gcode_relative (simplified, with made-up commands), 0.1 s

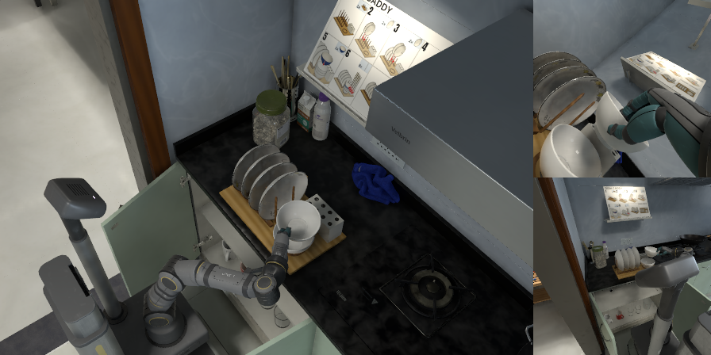R 434 -187 972, 61 41 -68, 55 39 74, 4, tips 17 32 104, 16 50 105, 4 46 105. Base. Camera -148 -864 2323, 39 51 -77, 80 -60 0

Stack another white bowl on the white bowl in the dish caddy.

G91 G1 X3.9 Y1.6 Z-6.0 A-0.7 B1.2 C0.8 S0.0
M100 (thumb) -1.3 -0.3 0.0
